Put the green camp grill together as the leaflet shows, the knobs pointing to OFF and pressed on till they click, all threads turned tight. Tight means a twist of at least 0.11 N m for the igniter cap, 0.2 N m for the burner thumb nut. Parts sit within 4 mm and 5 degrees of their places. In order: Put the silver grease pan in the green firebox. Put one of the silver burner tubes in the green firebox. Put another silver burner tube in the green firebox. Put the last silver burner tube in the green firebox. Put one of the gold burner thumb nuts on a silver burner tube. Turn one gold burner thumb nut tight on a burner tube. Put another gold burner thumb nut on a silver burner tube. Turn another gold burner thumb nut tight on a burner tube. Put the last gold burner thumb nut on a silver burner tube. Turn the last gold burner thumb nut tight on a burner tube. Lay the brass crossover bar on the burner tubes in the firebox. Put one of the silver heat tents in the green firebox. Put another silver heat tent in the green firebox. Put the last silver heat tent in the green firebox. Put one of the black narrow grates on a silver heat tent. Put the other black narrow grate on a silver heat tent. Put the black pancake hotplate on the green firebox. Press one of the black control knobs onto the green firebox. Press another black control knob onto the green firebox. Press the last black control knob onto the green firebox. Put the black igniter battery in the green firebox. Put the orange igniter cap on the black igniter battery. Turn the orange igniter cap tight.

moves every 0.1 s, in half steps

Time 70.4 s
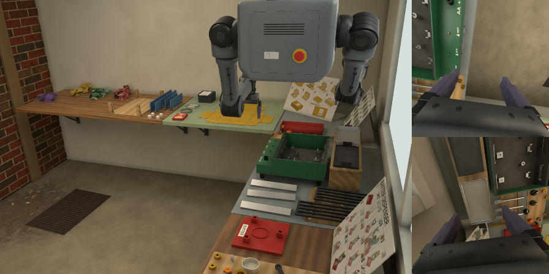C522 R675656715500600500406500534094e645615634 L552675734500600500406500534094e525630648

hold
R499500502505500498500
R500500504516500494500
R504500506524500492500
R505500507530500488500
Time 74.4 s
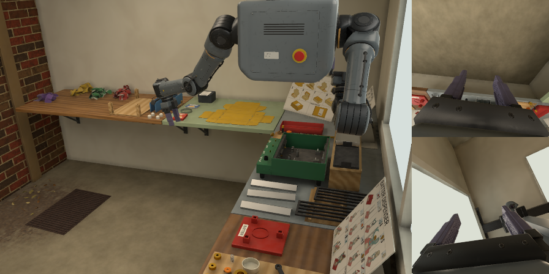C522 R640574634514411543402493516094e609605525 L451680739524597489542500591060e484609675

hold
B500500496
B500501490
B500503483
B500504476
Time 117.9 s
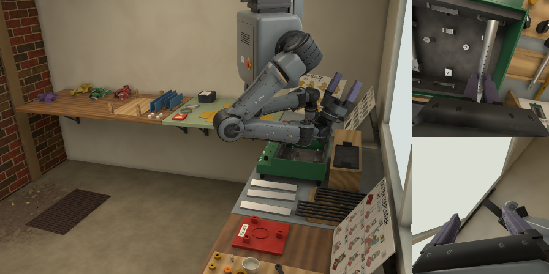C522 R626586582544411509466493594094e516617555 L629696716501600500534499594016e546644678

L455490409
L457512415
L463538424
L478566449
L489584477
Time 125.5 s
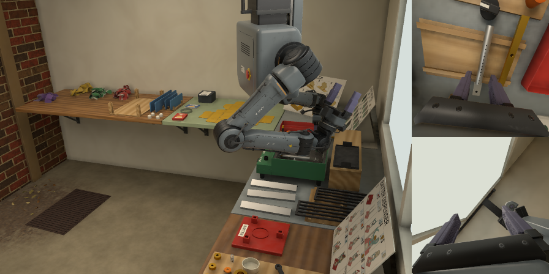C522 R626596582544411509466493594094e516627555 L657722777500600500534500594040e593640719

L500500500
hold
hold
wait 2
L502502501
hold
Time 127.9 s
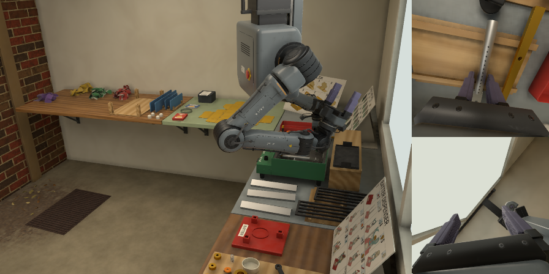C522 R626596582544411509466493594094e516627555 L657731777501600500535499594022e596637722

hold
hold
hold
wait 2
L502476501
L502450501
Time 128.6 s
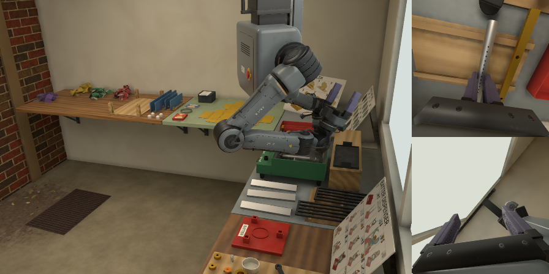C522 R626596582544411509466493594094e516627555 L657727777501600501535499594016e595638721

L500430500
L499416497
L500408500
L500412500
L500428500
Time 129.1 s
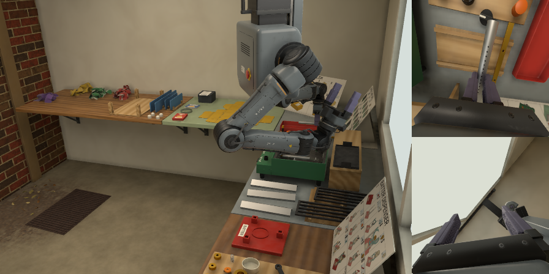C522 R626596582544411509466493594094e516627555 L657704777501600501535499594016e590643716

L500448500
L502474501
hold
L500500500
hold
hold
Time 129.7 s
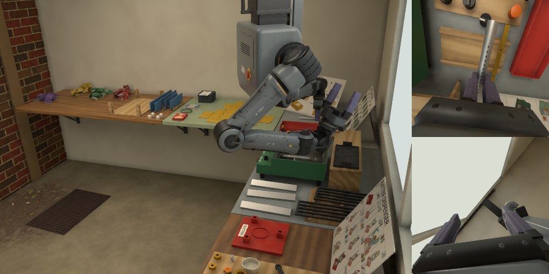C522 R626596582544411509466493594094e516627555 L657699777501600500535499594016e590643715

B495500496
B485500488
B475501480
B465502473
B456502466
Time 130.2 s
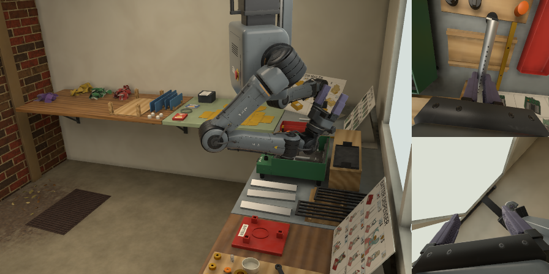C522 R613596577544410506471493596094e502627557 L656699770501600500541499591016e586643712

B449503459
B444504454
B439504451
B435504449
B434504448
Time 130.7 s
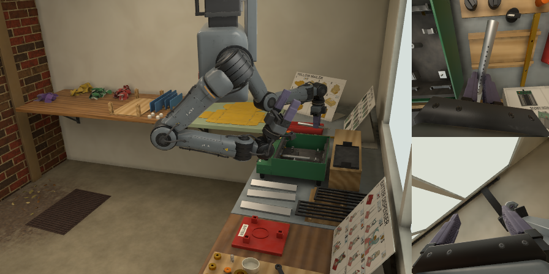C522 R567596566545411498491493599094e459627566 L647699746500600500558500582016e569643704

B435505447
B437505449
B440504452
B445503456
B451503461
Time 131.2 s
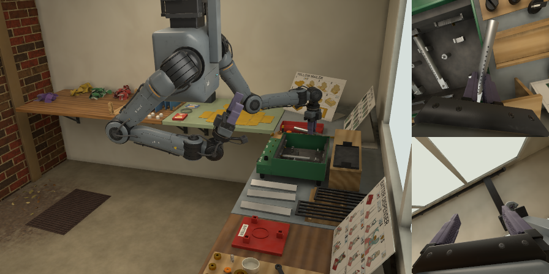C522 R523596564544411489510493599094e416627585 L635699726500600500572500569016e550643699

B459502468
B469502475
B479501482
B488500490
hold
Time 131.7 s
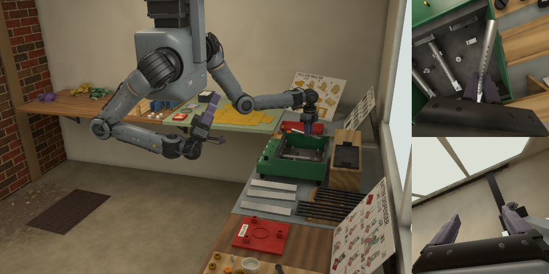C522 R506596565543411486517493598094e397627596 L629699719501600500577499564016e541643698

hold
hold
hold
hold
L499498502500488500500
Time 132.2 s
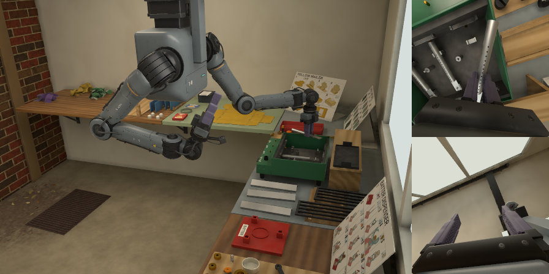C522 R506596565543411486517493598094e398627596 L629699720501600500576499565016e541643698

L497496501500474500500
L495496502500462500500
L495496502500452500500
L495498502499448502500
L495506502501450503500
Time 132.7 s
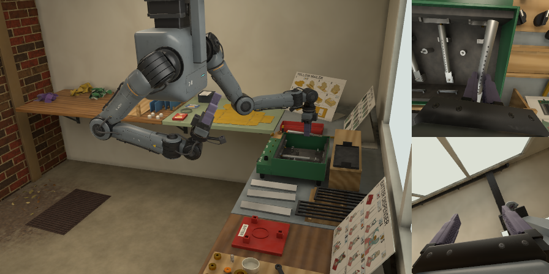C522 R506596565543411486517493598094e398627596 L628698720500600500543500590016e540644698

L496542503502470501500
L496578503500490500500
L497576501
L502552501
L502530501
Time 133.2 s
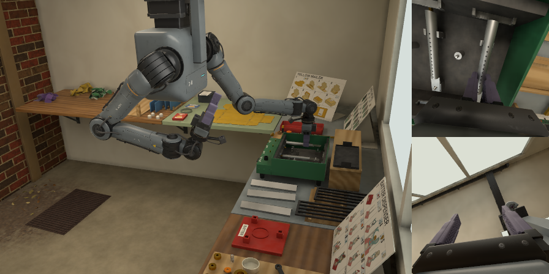C522 R506596565543411486517493598094e398627596 L628715720500600500534500594016e541643698

L500514500
hold
L500500500
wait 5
L500502500
L500506500501500498500
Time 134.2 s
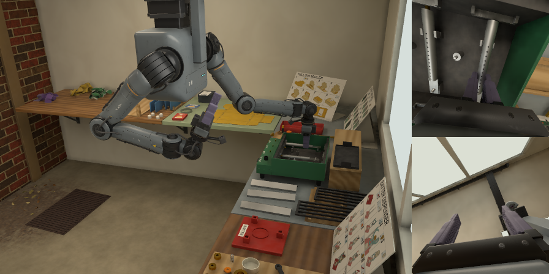C522 R506596565543411486517493598094e398627596 L627716720500600500535500594016e542643698

L500508500
L500510500
L500510500
L500508500
L500510500
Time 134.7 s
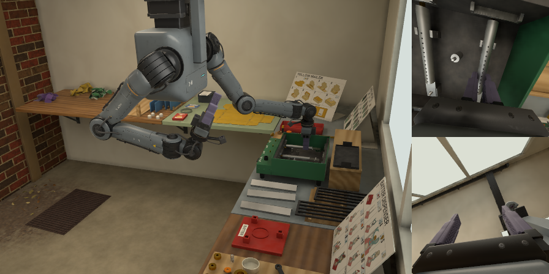C522 R506596565543411486517493598094e398627596 L627719720501600500535499594016e542643698

L500510500
L500508500
L500508500
L500508500
hold
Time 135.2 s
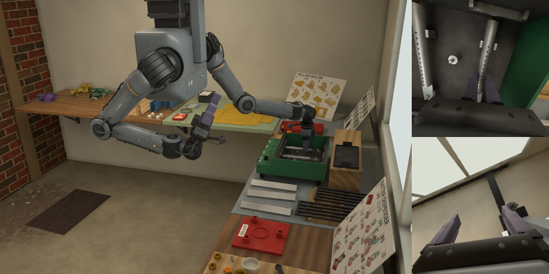C522 R506596565543411486517493598094e398627596 L627721720501600500535499594016e542642698

hold
L500500500
hold
hold
L500500500
L500500500500500500516
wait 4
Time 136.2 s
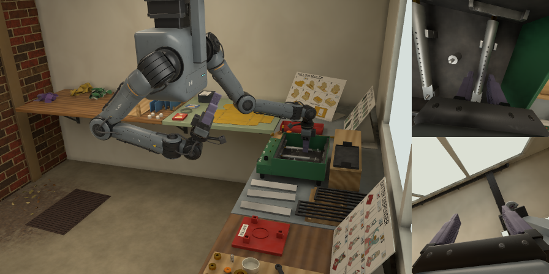C522 R506596565543411486517493598094e398627596 L627721720501600500535499594032e542642698

hold
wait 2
L500478500
L500454500
L500430500
L496416505500498500505
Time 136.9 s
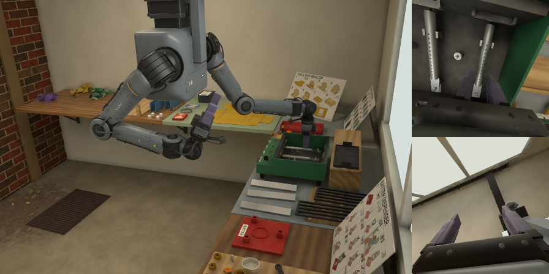C522 R506596565543411486517493598094e398627596 L627712720501600500535499594032e540644698

L482420524500492500500
L462440546500484500500
L445470564499478502500
L436496573499476502500
L434504577500474500500
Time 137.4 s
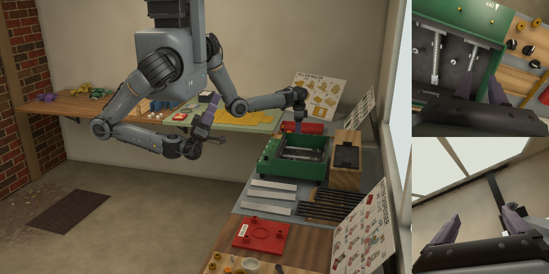C522 R506596565542411486517493598094e398627596 L618698732501600500522499598037e532647700

L436504578500474500500
L436506578499476502500
L436506578499474502500
L436504578502474501500
L437510574502476501500
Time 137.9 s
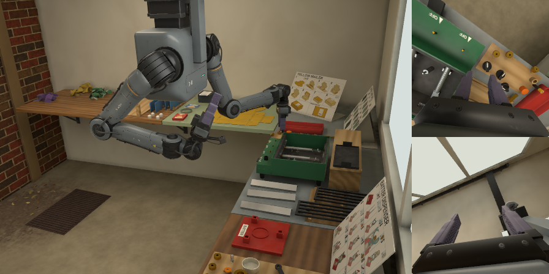C522 R506596565543411486517493598094e398627596 L598700755501600500495500600037e523650704

L447536563500480500500
L462562546500484500500
L480582524
L494586508
L500570500
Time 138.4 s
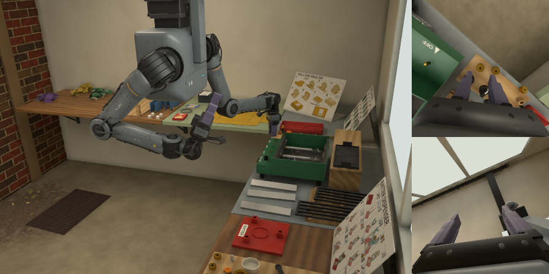C522 R506596565543411486517493598094e398627596 L589717766500600500483500599037e522649706

L501548498
L502526501
L502510501
L500504500
hold
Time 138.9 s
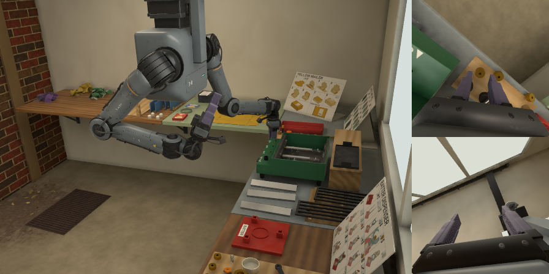C522 R506596565543411486517493598094e398627596 L590724766501600500483500599037e523649707

hold
hold
hold
L501516498
L499534497499498502500
L499538497
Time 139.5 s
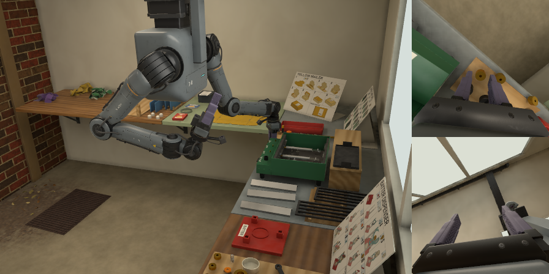C522 R506596565543411486517493598094e398627596 L589728766500600500483500598037e524648708

L500532500
L500520500
hold
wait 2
L500500500500500500478
hold
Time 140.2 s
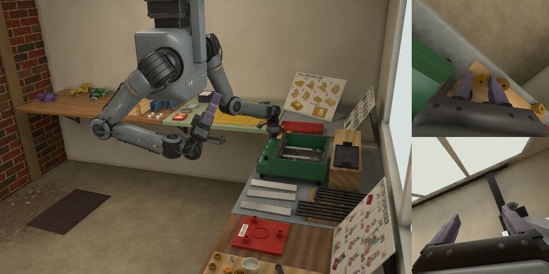C522 R506596565543411486517493598094e398627596 L589733766500600500482500598037e526648709

hold
hold
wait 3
L500500500500500500491
hold
hold
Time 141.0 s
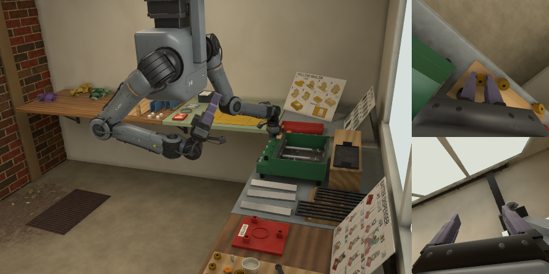C522 R506596565543411486517493598094e398627596 L589733766500600500482500598022e526648709

L500474500
L500446500
L500422500
L500406500
L500396500
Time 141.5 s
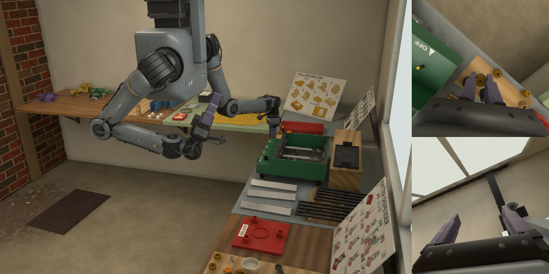C522 R506596565543411486517493598094e398627596 L589716765500600500482500598022e522650706

L502398496
L509418471499506502500
L520444441499510502500
L528474414500512500500
L532494402500514500500
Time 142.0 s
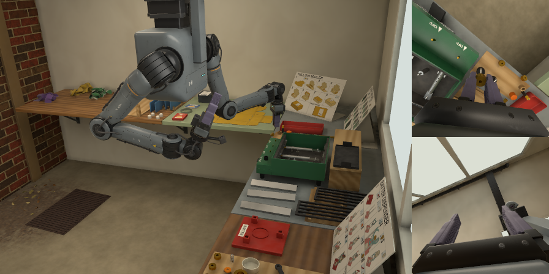C522 R506596565542411486517493598094e398627596 L592697757500600501487499599022e519651703

L532502398498514499500
L533500400498514499500
L534500398500516500500
L534502398500516500500
L534502398498514499500e506500487
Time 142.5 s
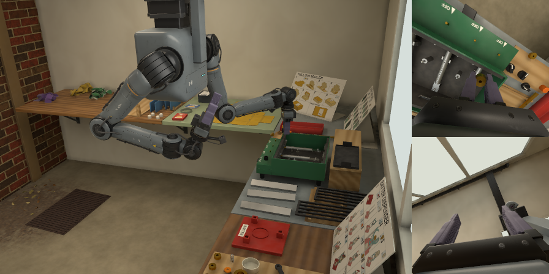C522 R506596565542411486517493598094e398627596 L602697725500600501503499600022e517653696

L534500398498514499500e511498490
L533500400500516500500e517496488
L534502398500516500500e521496484
L534500398500514500500
L534500398498514499500
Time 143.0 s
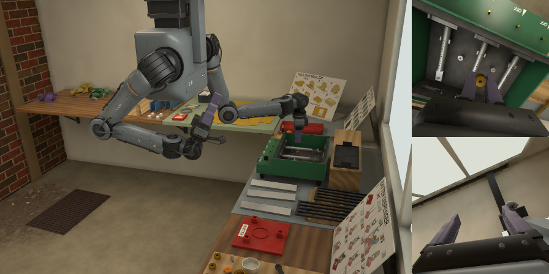C522 R506596565543411486517493598094e398627596 L611698700500600501516499599022e522652692

L534500398498516499500
L533500400500514500500
L533500400500514500500
L531506404498514499500
L523532425498512499500
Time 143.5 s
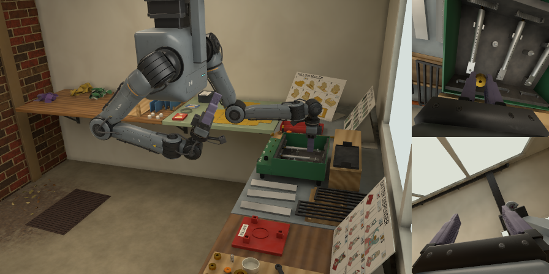C522 R506596565543411486517493598094e398627596 L621699669500600500531500595022e532648683

L515560452500508500500
L506564478
L503552495
L501532503
L499514502
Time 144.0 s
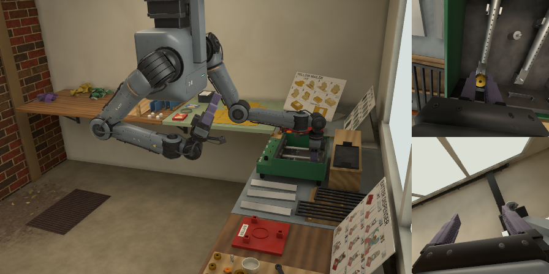C522 R506596565543411486517493598094e398627596 L623712662500600500534500594022e535646678

L500504500
L500502500
hold
hold
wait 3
L500502500
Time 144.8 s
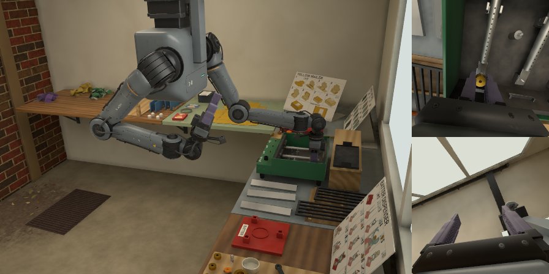C522 R506596565543411486517493598094e398627596 L623713662500600500534500594022e535646678

L499506502
L497510501
L498512499
L500510500
L502508501
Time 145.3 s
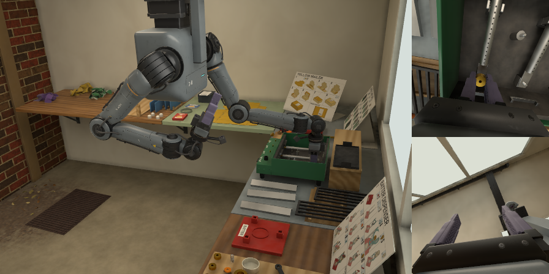C522 R506596565543411486517493598094e398627596 L623716663500600500534500594022e535646678

L500510500
L498512499
L498508499
L498506499
hold
L498500499
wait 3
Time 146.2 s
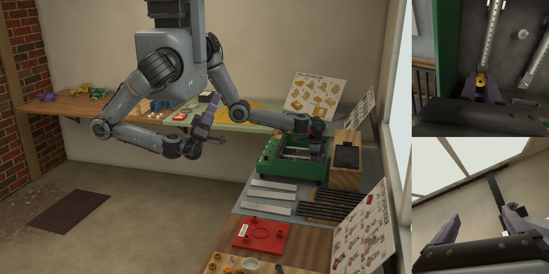C522 R506596565542411486517493598094e398627596 L623717663500600500534499594022e535646678

hold
hold
L498500499499548502500
L498500499499596502500
L498500499500612500500
L498500499500614500500
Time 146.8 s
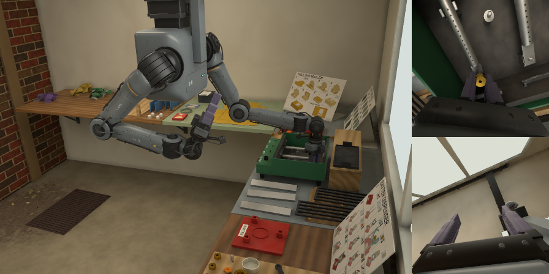C522 R506596565543411486517493598094e398627596 L623717663500600500586500551022e535646680

L498500499500612500500
L498500499500612500500
L498500499500612500500
L498500499500612500500
L498500499500612500500
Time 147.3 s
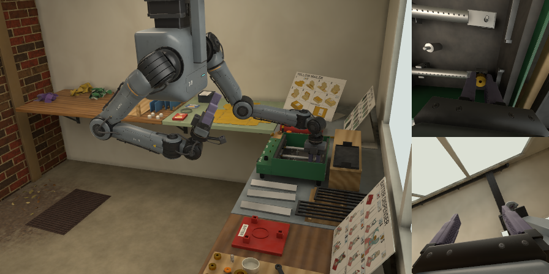C522 R506596565542411486517493598094e398627596 L623717663500600500585500448022e540644686

L498500499500612500500
L498500499500612500500e528482520
L498500499500612500500
L498500499500612500500
L496500500500604500510
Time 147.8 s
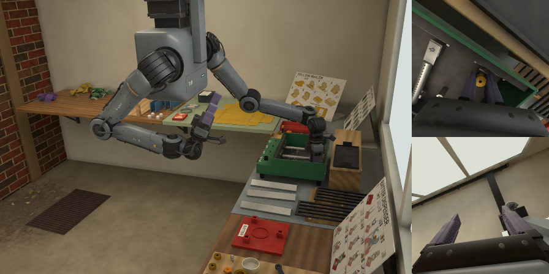C522 R506596565542411486517493598094e398627596 L623717663500600500494500400022e549638692

L496500500500564500509
hold
hold
hold
hold
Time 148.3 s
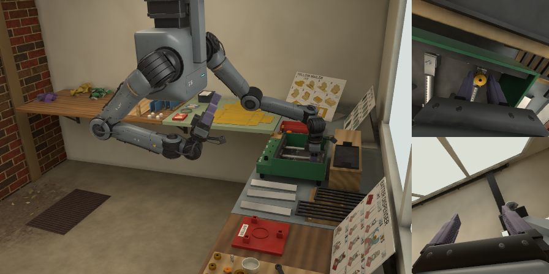C522 R506596565543411486517493598094e397627596 L622717663500600500476500403031e551636694

hold
hold
L503500499500452500500e484514488
L503500499500402500500
L498502499500386500500
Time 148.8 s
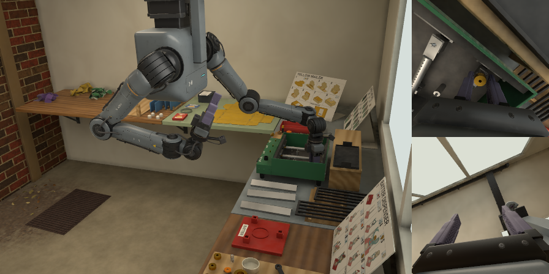C522 R506596565543411486517493598094e398627596 L623717662500600500524500403031e548639692

L499500502500386500500
L499500502500386500500
L500500500502388501500
L500500500502388501500
L500500500500388500500
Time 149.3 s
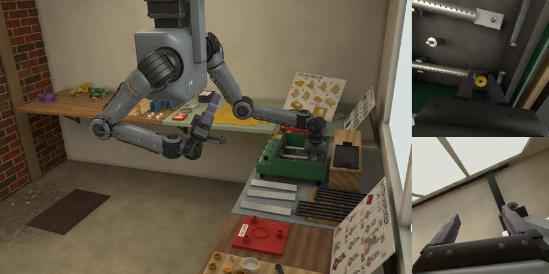C522 R506596565542411486517493598094e398627596 L623717663500600499597500477031e540644685

L500500500501388498500
L500500500502388501500
L500500500502388501500
L501500498501386498500
L500500500501386498500
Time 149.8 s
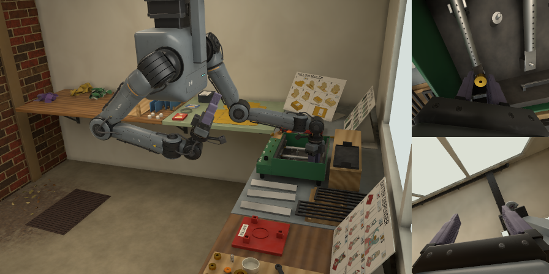C522 R506596565543411486517493598094e398627596 L623717663500600500565500576031e535647680

L500500500500388500500
L502500501500388500500e506494474
L500500500502388501500
L501500498502388501500
L502500501500388500500
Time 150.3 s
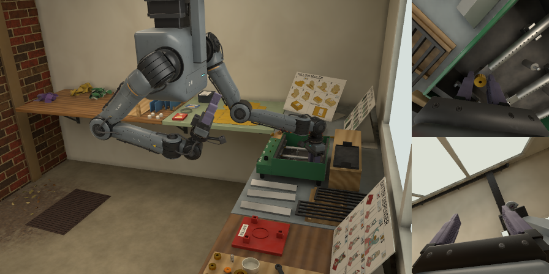C522 R506596565543411486517493598094e398627596 L623717662500600500463500593031e537645674

L500498500500386500500
L500500500502386501500
L500500500502388501500
L500500500500388500500
L500500500500388500500
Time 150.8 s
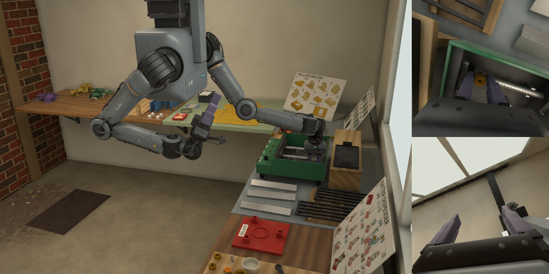C522 R506596565543411486517493598094e398627596 L623717663500600499400500509031e542639664

L500500500502388501500
L500498500502388501500
L500498500500388500500
L500500500500386500500
L500500500500396500484
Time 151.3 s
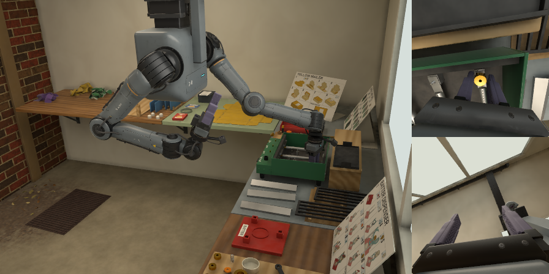C522 R506596565543411486517493598094e398627596 L623717663500600500438500422031e548631656

L500500500500436500500
hold
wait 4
L500500500500500500490
hold
hold
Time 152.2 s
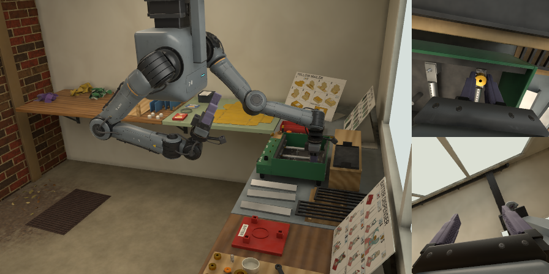C522 R506596565543411486517493598094e398627596 L623717663500600500462500407023e550629654

L500500500500548500500
L500500500500598500500e485524522
L500500500500614500500
L501500498500612500500
L499500497500612500500
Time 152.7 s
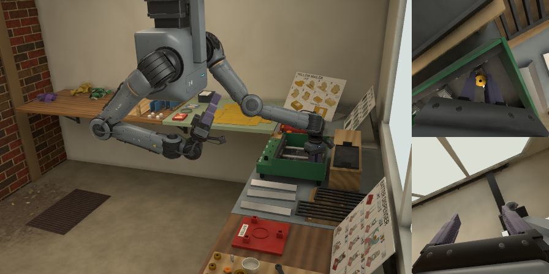C522 R506596565543411486517493598094e398627596 L623717663500600500407500463023e546635659

L499500497500614500500
L498500499500614500500e473532538
L498500499500614500500
L498498499500614500500
L496498498500614500500
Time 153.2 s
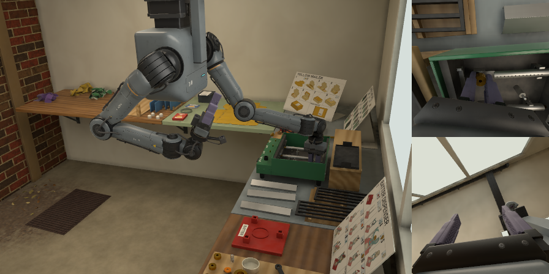C522 R506596565542411486517493598094e398627596 L623717663500600500425500566022e540642669

L496498498500614500500
L496498498500614500500
L496498500500614500500
L496498500500612500500
L496498500500612500500
